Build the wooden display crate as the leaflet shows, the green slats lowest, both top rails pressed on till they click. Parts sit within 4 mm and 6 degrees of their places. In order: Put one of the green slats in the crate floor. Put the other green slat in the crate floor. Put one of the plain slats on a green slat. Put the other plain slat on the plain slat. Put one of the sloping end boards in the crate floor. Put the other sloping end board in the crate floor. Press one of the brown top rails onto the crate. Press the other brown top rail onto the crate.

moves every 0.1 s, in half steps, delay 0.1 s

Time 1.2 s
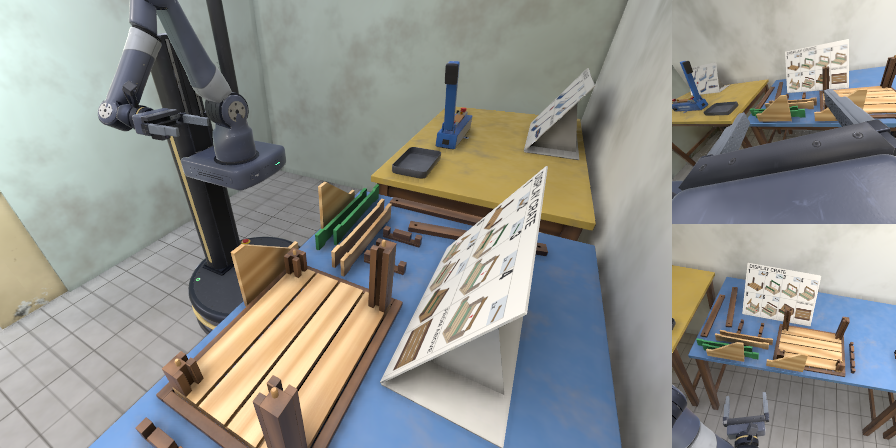C534 R410562451596508472473491404110e384487503

hold
B504498500
B513494500
R502502499 B525489500
B537484500
B547479500
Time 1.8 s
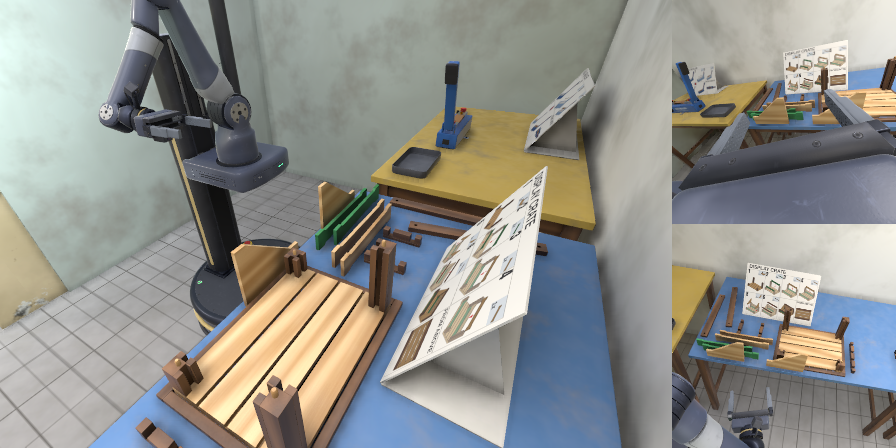C534 R414562445596507472473491404110e387487498

B553477500
B555476500
B554476500
B553476500
B546479500
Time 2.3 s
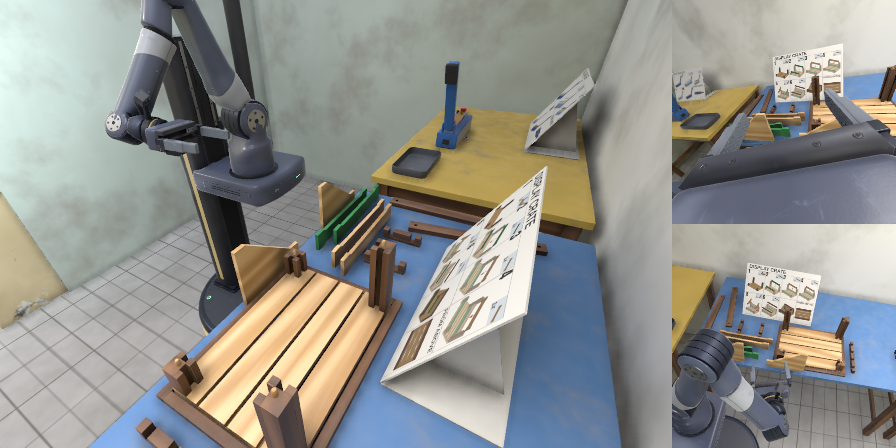C534 R433562420596508472473491404110e405487474

B536484500
B525489500
B513495500
hold
hold
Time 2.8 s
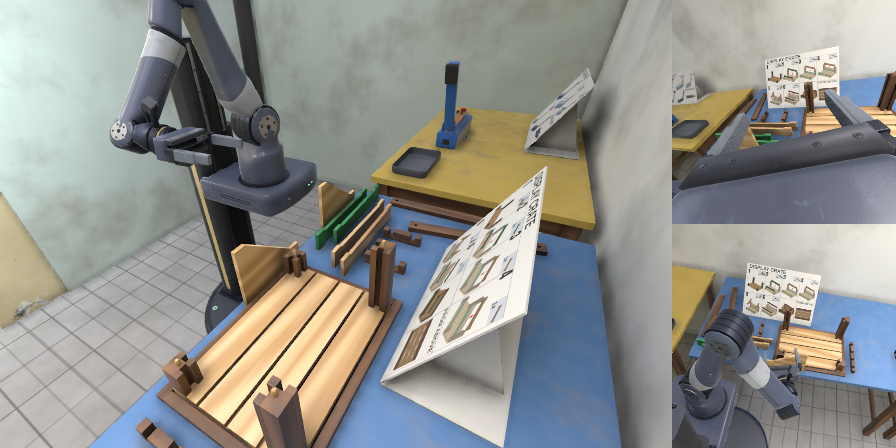C534 R443562407596508473473491404110e417487459

hold
hold
R511494501500490510460
R524490504501478520460
R545506505503462529460
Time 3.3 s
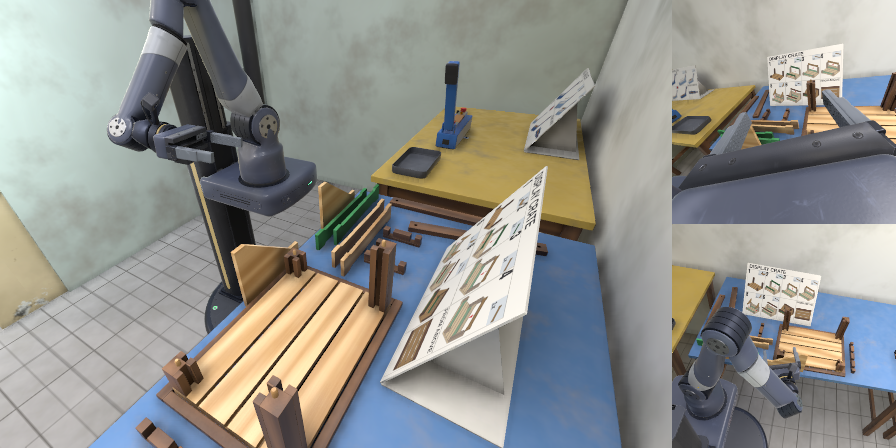C534 R444561408597512477479490403100e418486459

R563528505505450535460
R574544509505446537460
R575554513504448536460
R576562518501448536460
R575566522496448537460
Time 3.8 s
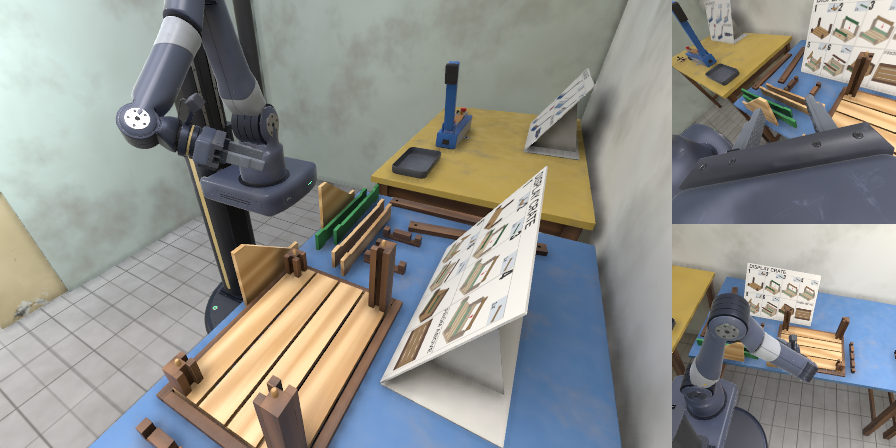C534 R463571410588543522527494404055e429485455

R571570524492450535468
R570574525488452533500
R567578528484452531500
R560578529480454529500
R551580528476456525500
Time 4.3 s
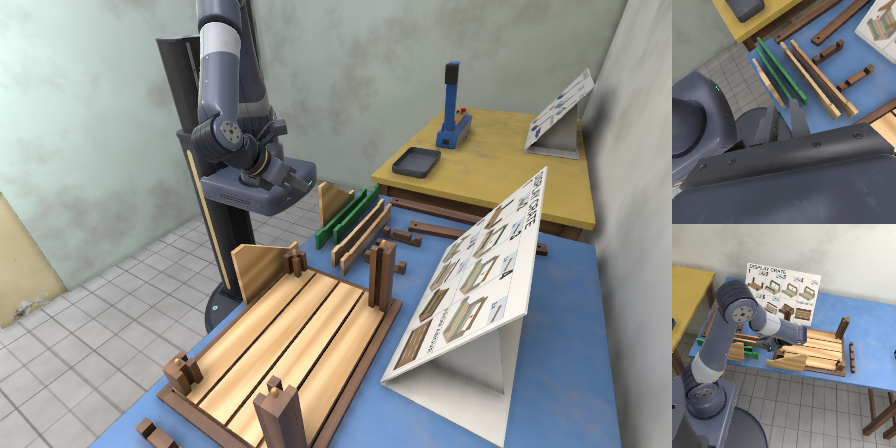C534 R482590417552570550569500427019e443488447

R543576524475458520500
R524558514482470512500
R512540505487482506500
R501520502493492504500
hold
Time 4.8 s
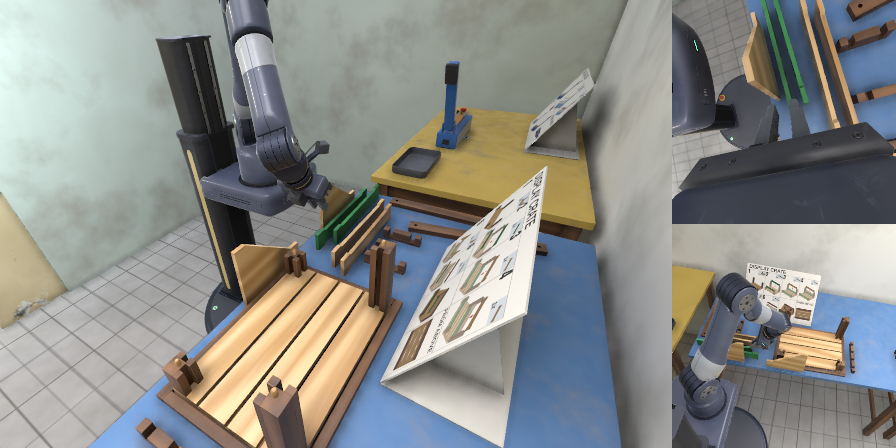C534 R490606422527583548587500450019e455491443

hold
R500500500
R501504502
R508520506
R512538511
R510556512
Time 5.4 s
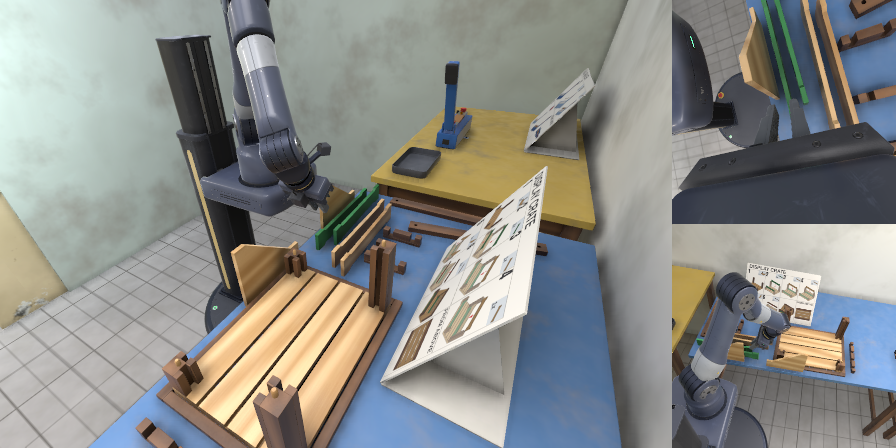C534 R491608422527584547587500450019e457492442

R506566508
R503566503
R500558500499500498494
R500542500
R500524500
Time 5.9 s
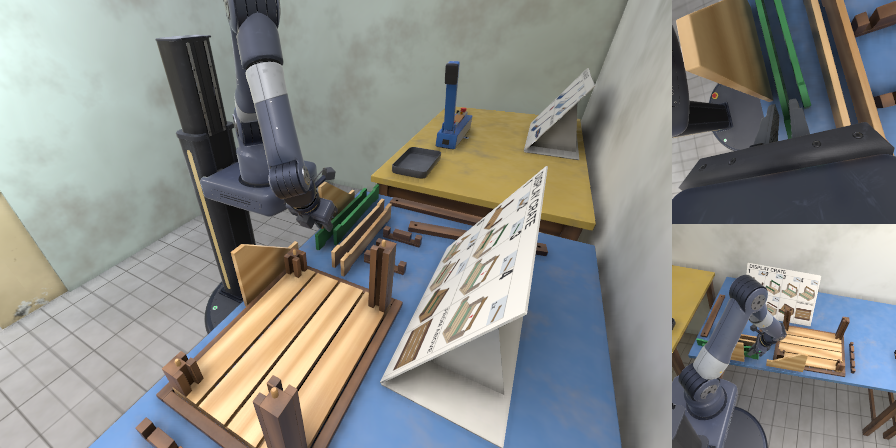C534 R492624424527584548587500450014e462500432

R500510500
R500504500
hold
R500502500500500500487
hold
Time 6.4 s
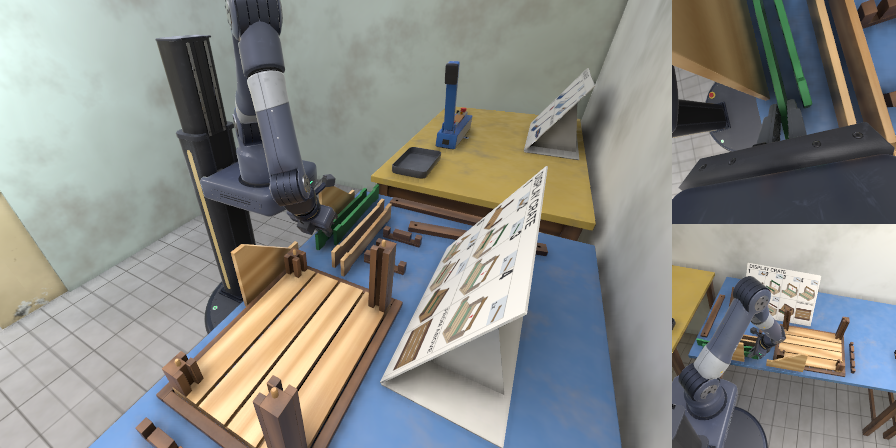C534 R492627424527584547587500450013e462502430

hold
hold
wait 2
R500474500
R500442500
R498408501
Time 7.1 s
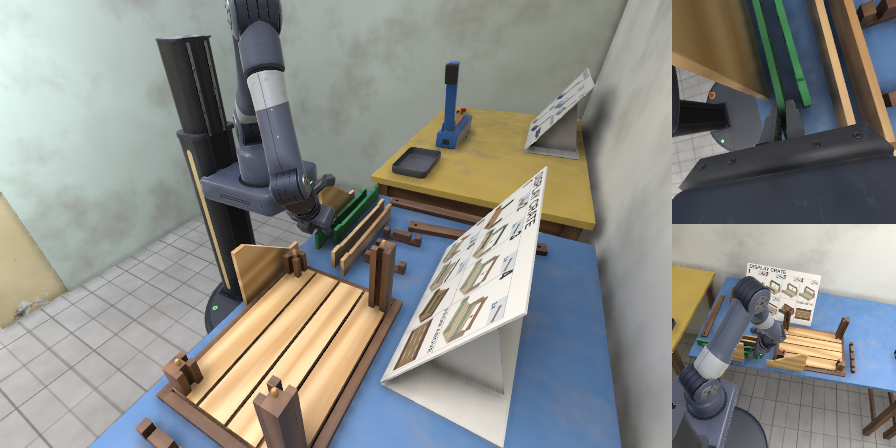C534 R492625424527584547587500450009e462500431

R498386501
R498372501
R499374498503496500500
R496398488503478500500
R493422475500456500500
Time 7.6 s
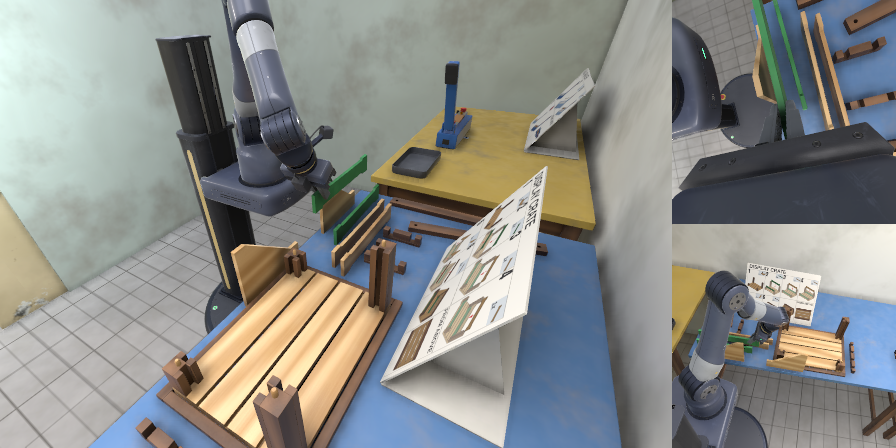C534 R492595424527584547587500451009e454487452

R487450462500440500500
R480468454502432499500
R476482452503432500500
R473486455500432500500
R472490456500432500500
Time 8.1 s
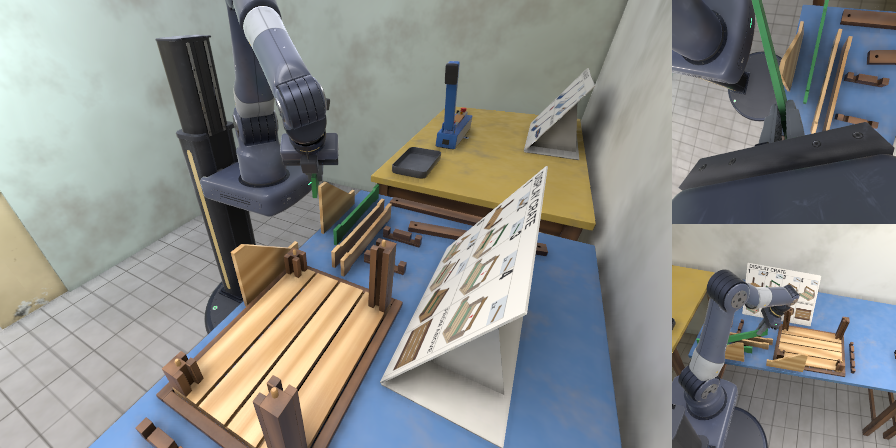C534 R488582414499584554600500502009e458489448

R470492457500432500500
R470494457500432500500
R470496457500430500500
R470498460500432500500
R471500462500432500500
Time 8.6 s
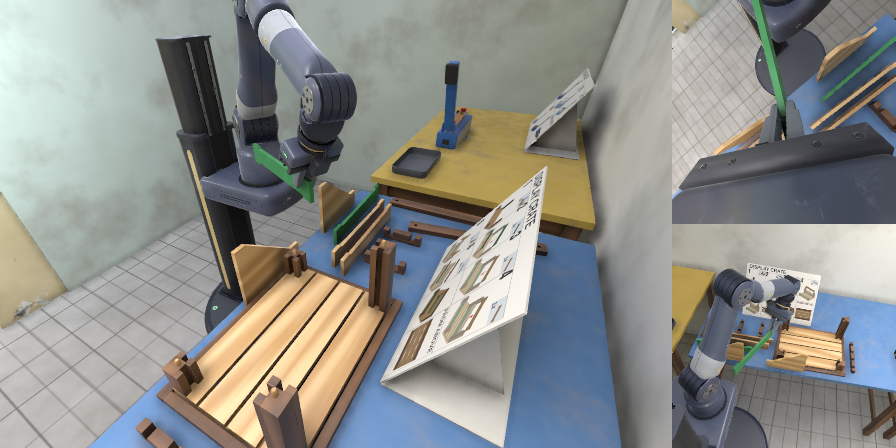C534 R480579402467584543578499562009e463493444

R474502462498432501500
R475502463498430501500
R477504465499430498500
R478506464499432498500
R481506464500432500500
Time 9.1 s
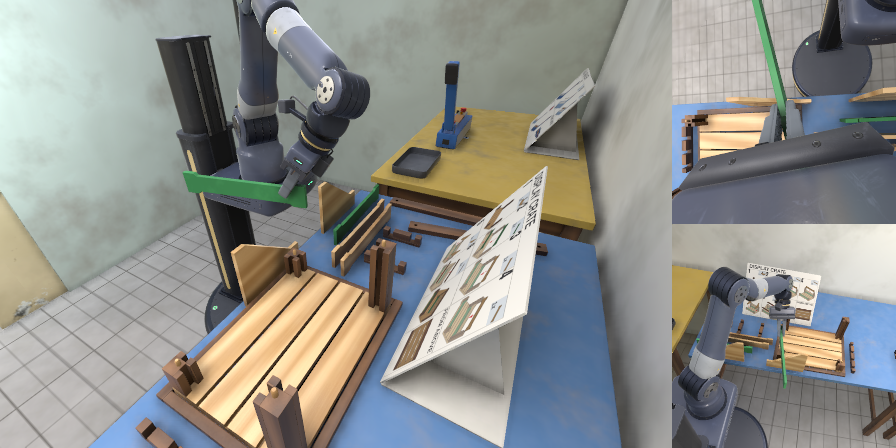C534 R473580391448584513524500597009e464491447

R484508464500430500500
R485510466500430500500
R487512469500432500500
R490512469500432500500
R493516472500432500500
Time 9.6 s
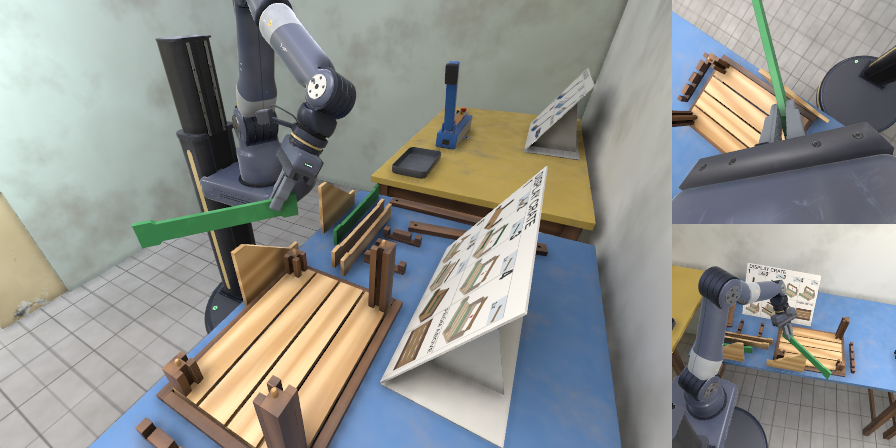C534 R469582382451585479461499592009e460487454

R495520475500432500500
R499528480500434500500
R501550489499452498500
R502570496499472498500
R502566499500488500500
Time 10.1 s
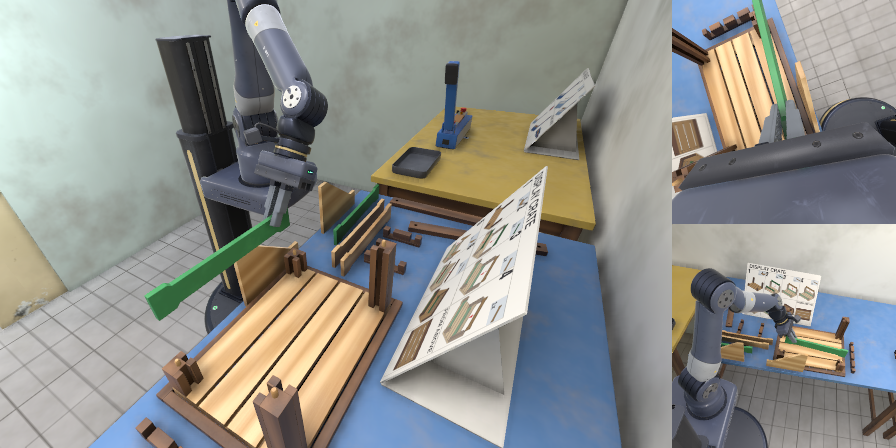C534 R468590376471585455416500555009e455485458

R500548500
R500530500500500500500
R500514500
R498506501
hold
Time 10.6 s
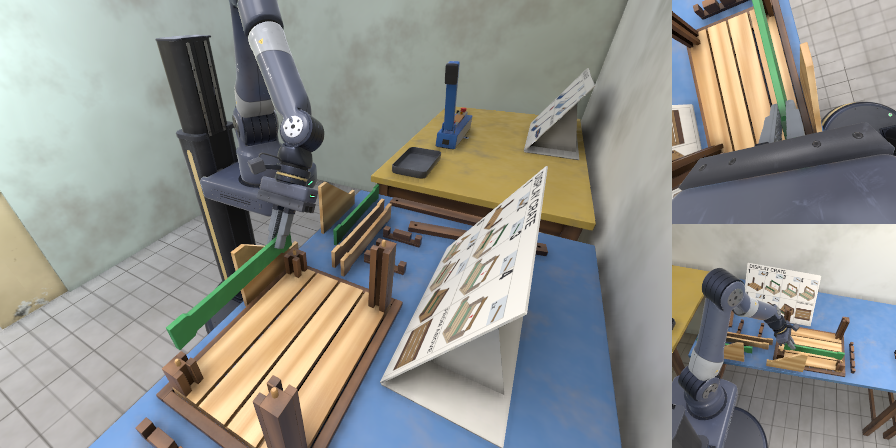C534 R469601375473585454413500550009e458488452

hold
hold
R503520500499500498500
R506536501
R504534502
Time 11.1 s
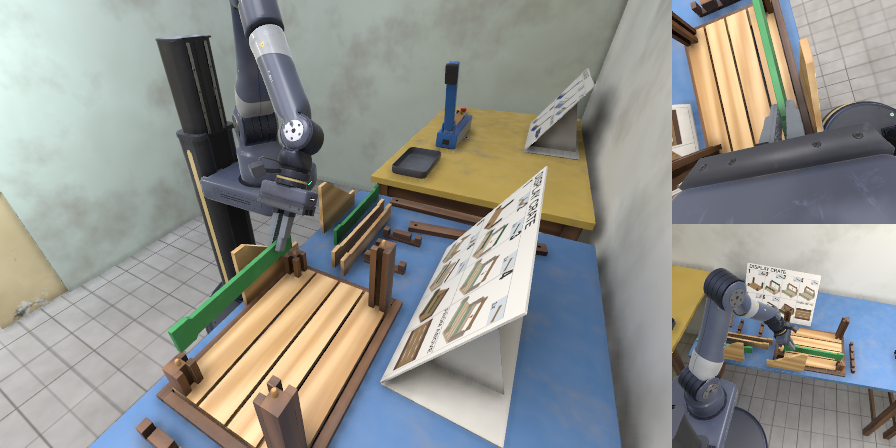C534 R469604376474585454413500550009e459488450

R501520502
R502512499
R502510499
R499510498
R496508498
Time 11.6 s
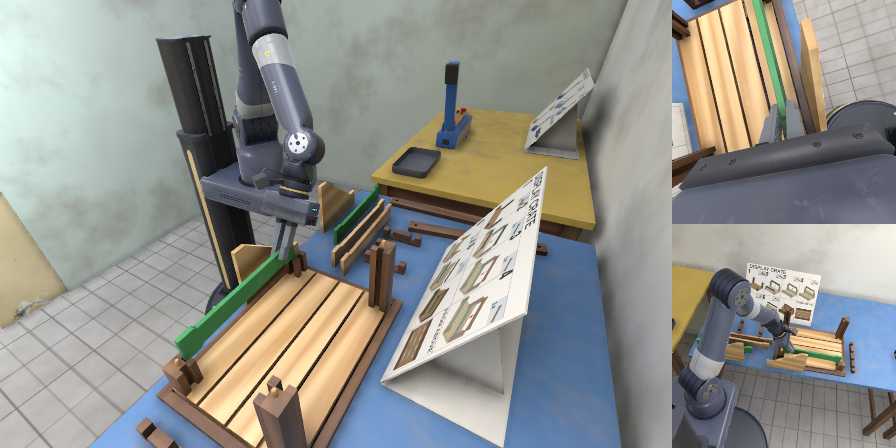C534 R469609376474585454413500550009e461491446

R497506497
R500506497497500500500
R499504498
R498504501498500501500
R498504501498500501500
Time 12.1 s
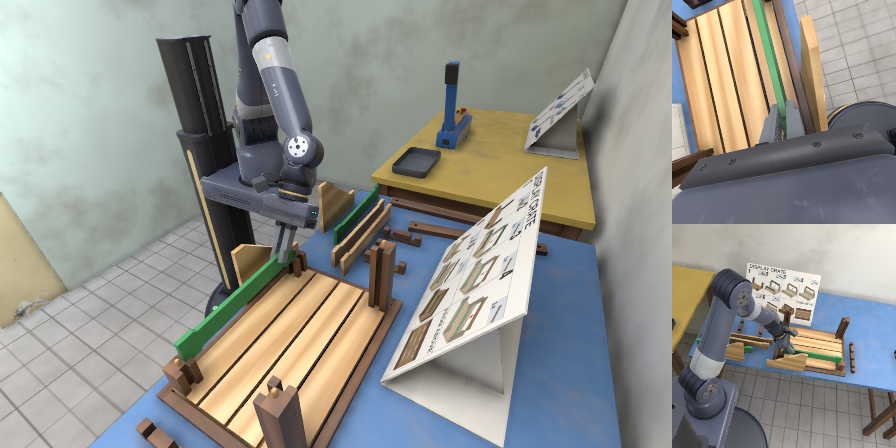C534 R469610375474584453413501550009e462491445

R501502502498500501500
hold
hold
hold
R500506500
R500512500
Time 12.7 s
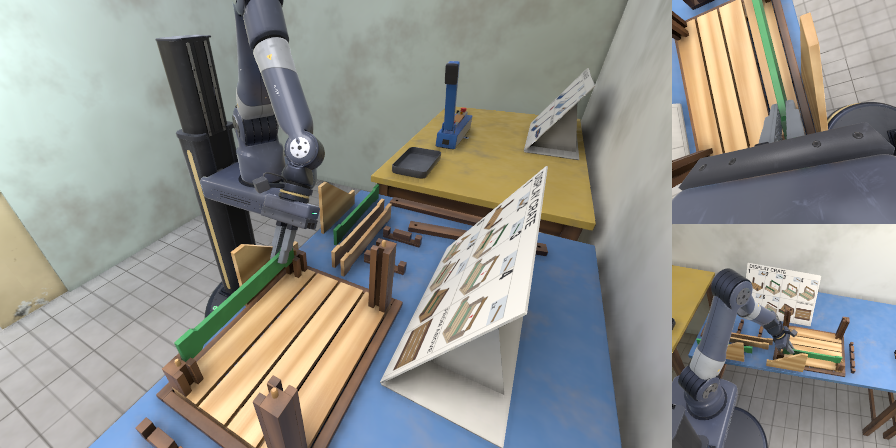C534 R469611375473584452413501550009e462492445

R500526500
R501536502
R501542502
R500540500
R500530500
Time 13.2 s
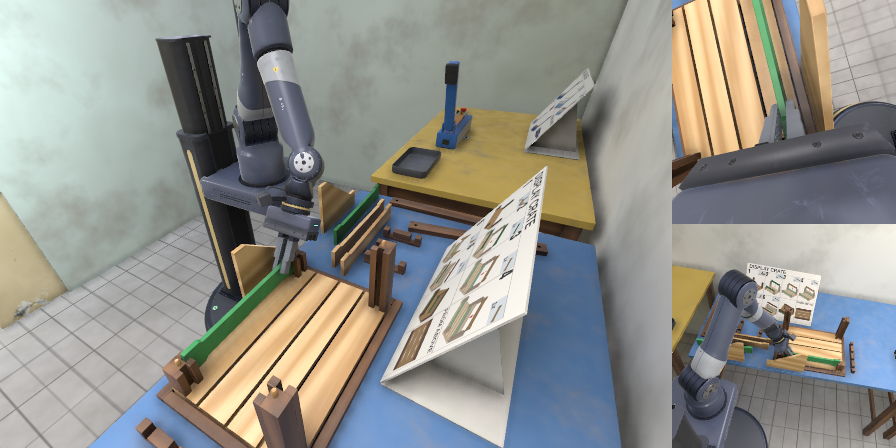C534 R469619375473584453413500550009e465495440

R500518500
hold
hold
R500500500
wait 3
R500502500500500500517
hold
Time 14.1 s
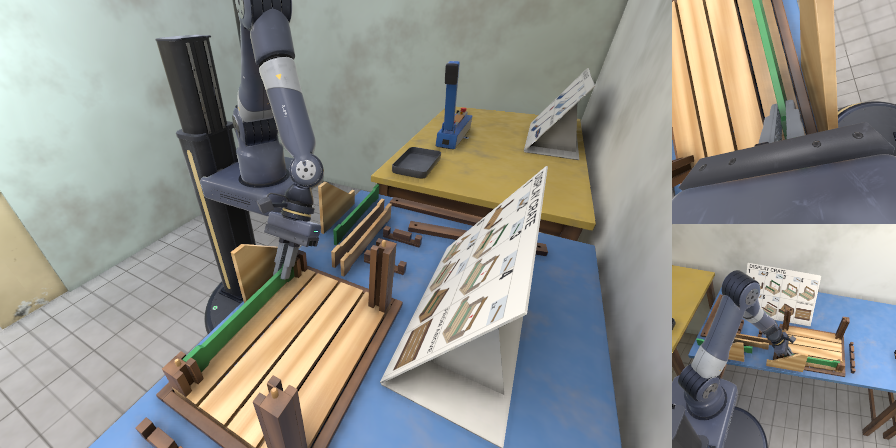C534 R469622375473584452413500550009e466497437

hold
hold
hold
hold
R500476500
R504448502
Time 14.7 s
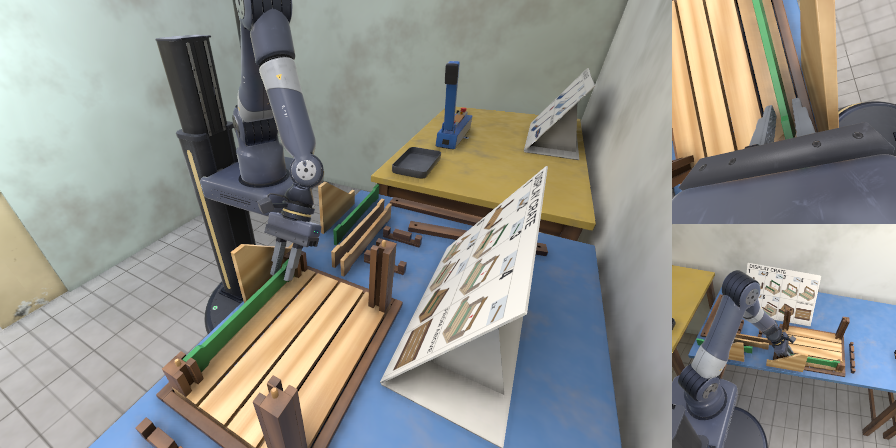C534 R469622375473584452413500550026e466498437

R524424517503500500500
R549418535504500502504
R574430556504500502500
R588454570504500499500
R590476582
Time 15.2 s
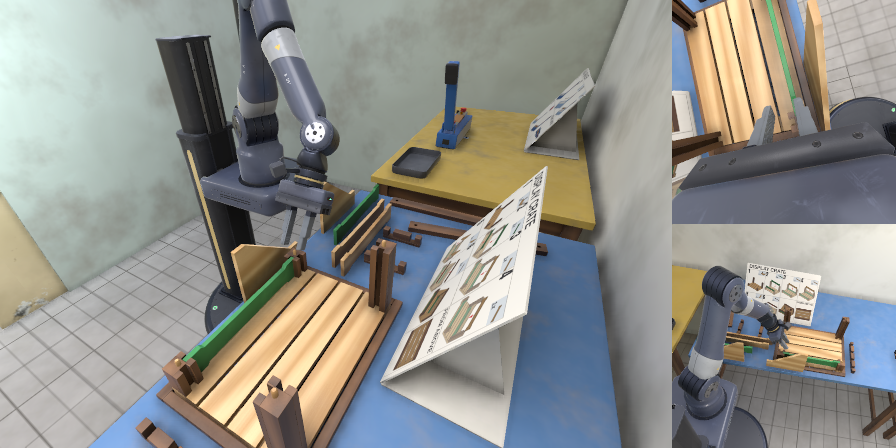C534 R479604382472584454413499550030e464489453

R589488590502500496500
R581498596502498496500
R576504603502498496500
R567510608502500496500
R559516610502500496500
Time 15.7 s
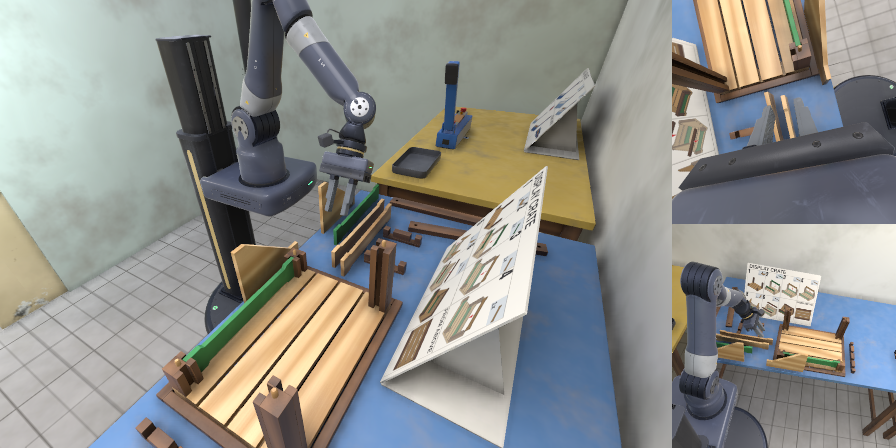C534 R502600408475586455413500549030e470486465

R551522616503498495500
R540530615
R527540609503500497500
R520548600504500499500
R510544566506500501500
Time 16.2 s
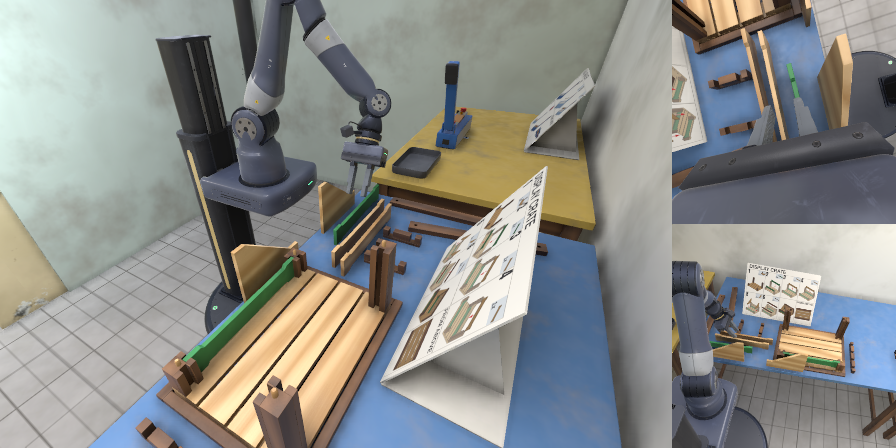C534 R514607438478587456412502548030e477487476

R504538536
R500522513
R501508504503500500500
hold
R499502498
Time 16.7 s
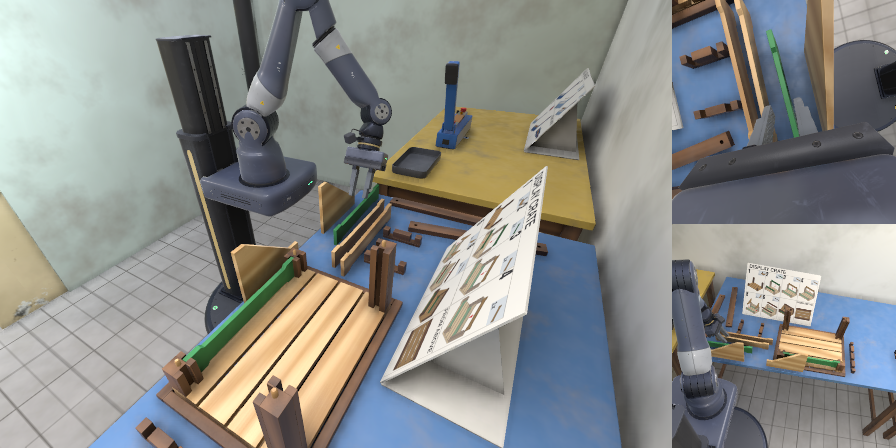C534 R515614448478588458412500548030e484490479

hold
hold
R497502500
hold
hold
hold
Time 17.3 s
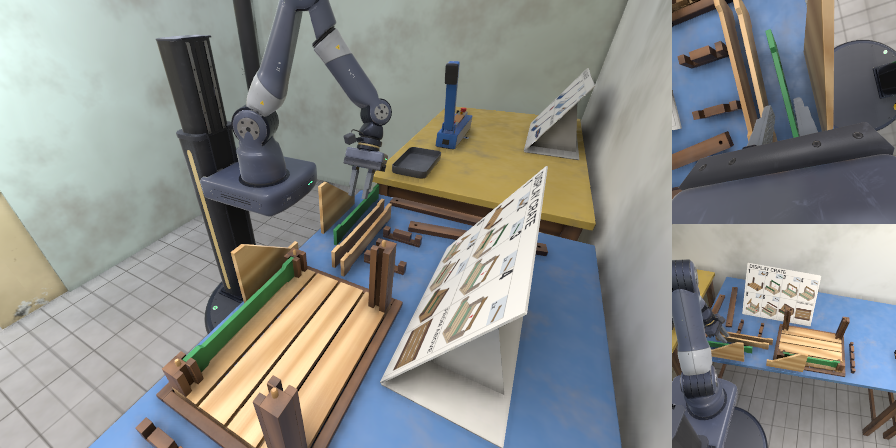C534 R515614448478588459412500548030e484490479

R500518503
R500534503
R500548503
R500552503
R500552503
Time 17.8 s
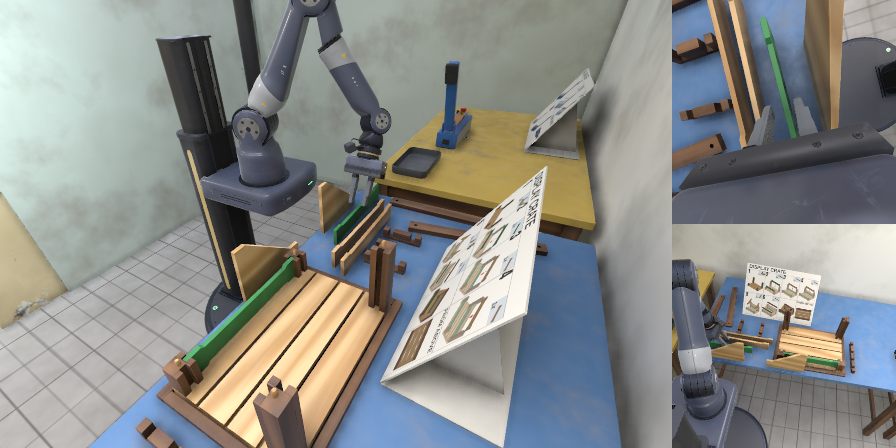C534 R515622449478588459412500548030e489493478

R498546501500500500494
R497532500
R500520500
R500510500
hold
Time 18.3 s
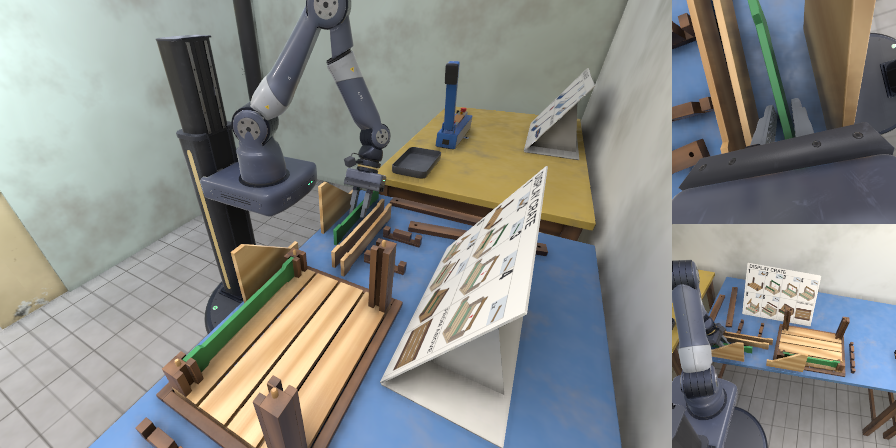C534 R515631449477588459412500548024e498500477

hold
R499500498500500500476
hold
hold
hold
hold
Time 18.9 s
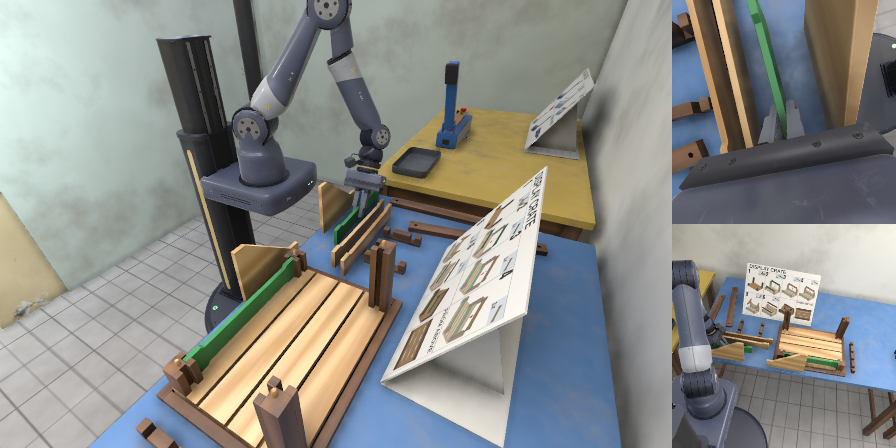C534 R515631449477588459412500548010e498500477

hold
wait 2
R499476496
R497448487
R493428459
R491418429
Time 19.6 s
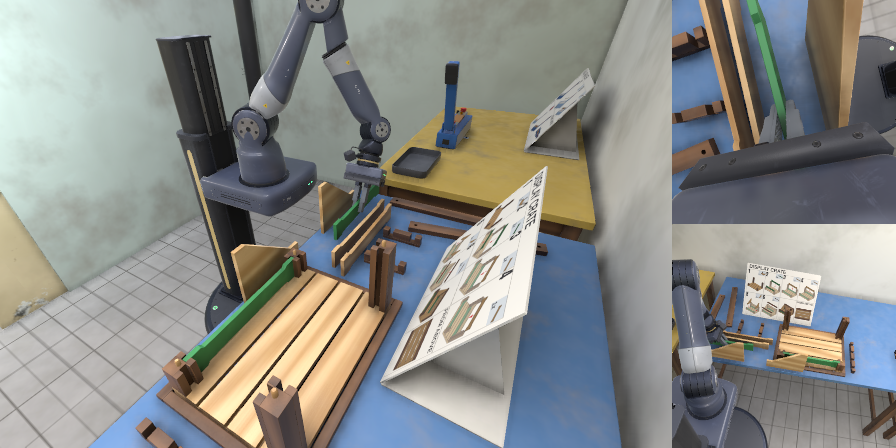C534 R515623446478588459412500548009e494496477

R489424411
R487430399500500500500
R486438395
R485444393
R486446388
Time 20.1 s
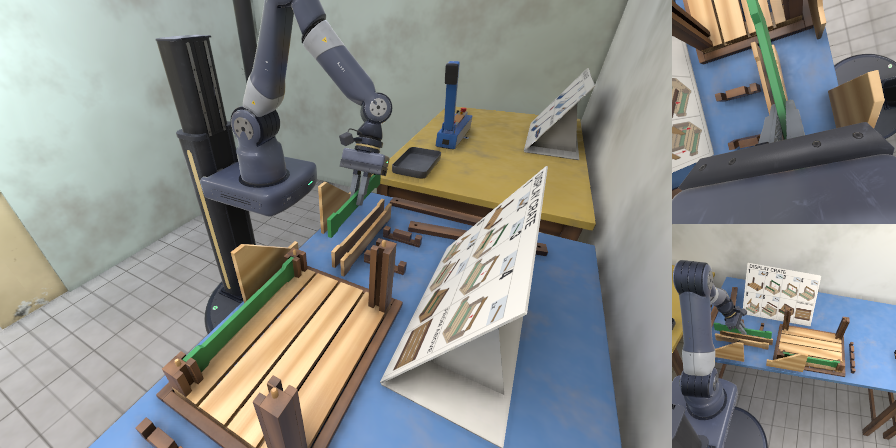C534 R512604421478589460412500548009e476488469

R487450386498502501500
R487454386
R488458384
R486460385499500498500
R486462382
